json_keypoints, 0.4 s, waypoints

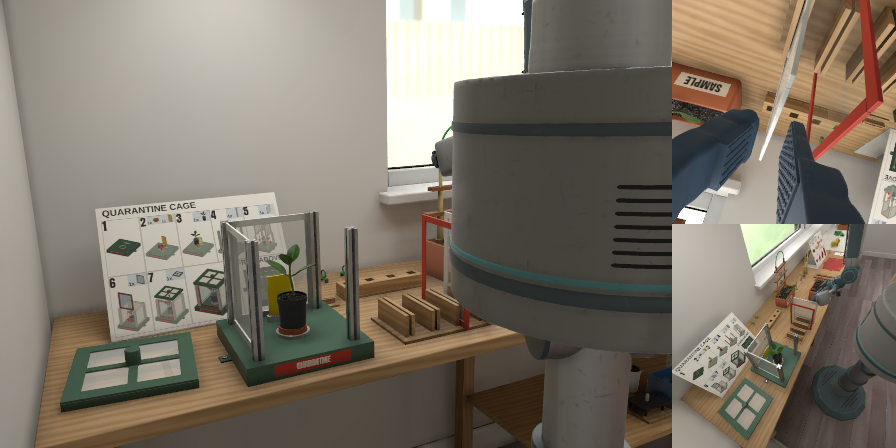R 490 17 262, 57 27 -78, -43 90 0, 20. Base. Camera -646 294 477, 98 3 -21, 2 -100 -3
{"arm": {"points": [421.5, -15.7, 355.0, 498.4, -1.5, 261.8, 481.3, 34.7, 261.8]}, "base": [0.0, 0.0, 0.000]}

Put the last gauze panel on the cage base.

{"arm": {"points": [450.6, -7.5, 310.5, 527.4, 6.7, 217.2, 510.3, 42.9, 217.3]}, "base": [0.0, 0.1, 0.000]}
